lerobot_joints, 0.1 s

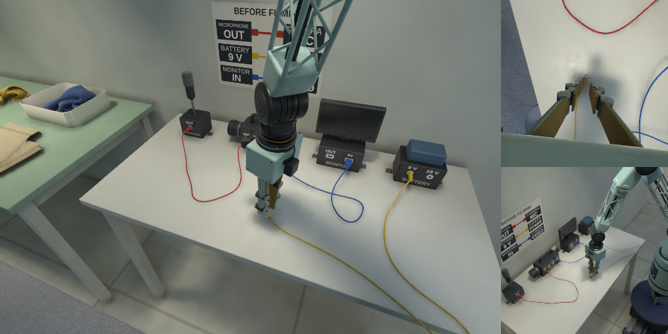R joints -9 31 128 6 17 -32, 630 107 50, 7 4 -100, 58 -81 0, 27. Torso joints 25. Base. Camera 162 279 631, 73 -20 -66, -28 -96 -3
{"j1.pos": -9.1, "j2.pos": 30.7, "j3.pos": 127.8, "j4.pos": 5.8, "j5.pos": 17.4, "j6.pos": -31.9, "grip.pos": 15, "t1.pos": 24.7, "forward.pos": 0.0, "left.pos": 0.0, "turn_left.pos": 0.0}

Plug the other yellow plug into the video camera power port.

{"j1.pos": -9.0, "j2.pos": 30.9, "j3.pos": 128.0, "j4.pos": 7.2, "j5.pos": 16.9, "j6.pos": -33.3, "grip.pos": 15, "t1.pos": 24.7, "forward.pos": 0.1, "left.pos": 0.0, "turn_left.pos": 0.0}
